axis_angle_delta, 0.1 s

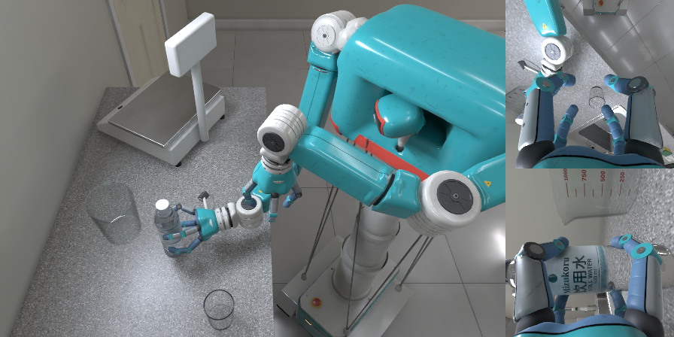R 602 -306 1002, 86 -50 -5, 32 63 -70, 73, tips 0 -46 123, 46 0 123, 0 41 122, -40 0 122. L 448 -106 1178, 5 -4 -100, -71 70 -6, 56, tips 0 35 123, 34 0 123, 0 -34 123, -35 0 123. Camera 820 213 1861, -46 -46 -76, -71 71 0

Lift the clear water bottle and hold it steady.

right position: 0.0 0.0 0.0; rotation: -0.90 0.44 0.01 0.1; gripper: 5.9; thumb: 0.0 2.3 -0.5; index: -3.3 0.0 -0.9; middle: 0.0 -3.0 -0.9; ring: 3.0 0.0 -0.9
left position: 0.0 0.0 0.0; gripper: 5.6; thumb: 0.0 0.0 0.0; index: 0.1 0.0 0.1; middle: 0.0 -0.1 0.1; ring: 0.1 0.0 0.1
